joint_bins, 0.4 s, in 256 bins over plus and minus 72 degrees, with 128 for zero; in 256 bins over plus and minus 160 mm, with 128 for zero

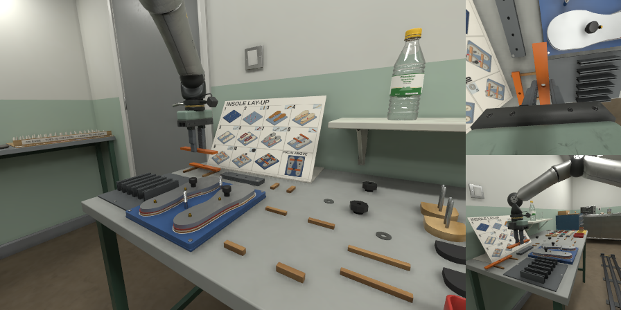R joints 16 57 43 77 -41 61 -53, 660 97 95, 1 1 -100, -100 5 -1, 24. Torso joints 510. Base. Camera 169 -410 222, 78 58 -22, 59 -81 -3

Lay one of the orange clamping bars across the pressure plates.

150 118 128 151 129 117 116 0 128 128 128 128
